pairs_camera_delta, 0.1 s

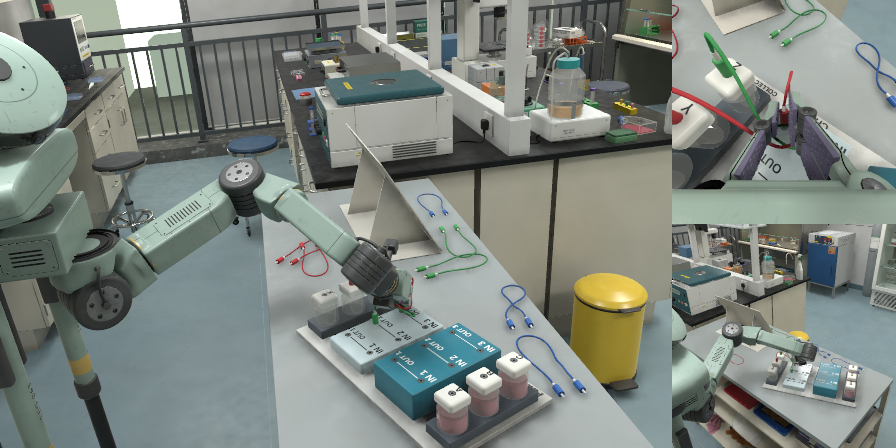R 137 147 1291, 34 29 90, 92 8 -38, 11. Base. Camera 750, -8 -91 -41

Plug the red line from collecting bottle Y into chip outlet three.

position x=+0 y=+5 z=+0 rotation rx=-0.1 ry=-0.1 rz=+0.2 grip=-2 | base forward=+0 left=+0 turn_left=+0.0
